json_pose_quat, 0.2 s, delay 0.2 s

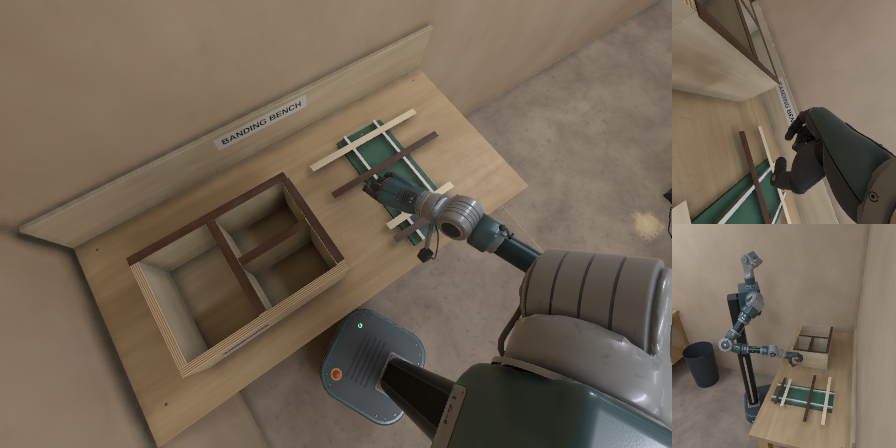R 305 -382 947, 42 -37 -83, 90 25 35, 17, tips 17 24 106, 17 69 108, 7 44 74, -10 40 66, -21 39 60. Base. Camera 275 -32 1645, 12 -30 -95, -88 -48 4
{"arm": {"position": [0.305, -0.382, 0.947], "rotation": [0.293, 0.612, 0.734, -0.009], "gripper": 0.017, "thumb": [0.017, 0.024, 0.106], "index": [0.017, 0.069, 0.108], "middle": [0.007, 0.044, 0.074], "ring": [-0.010, 0.040, 0.066], "little": [-0.021, 0.039, 0.060]}, "base": [0.000, 0.000, 0.000]}

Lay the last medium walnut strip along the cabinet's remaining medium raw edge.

{"arm": {"position": [0.259, -0.414, 0.927], "rotation": [0.204, 0.716, 0.667, -0.020], "thumb": [0.016, 0.025, 0.106], "little": [-0.021, 0.039, 0.059]}}
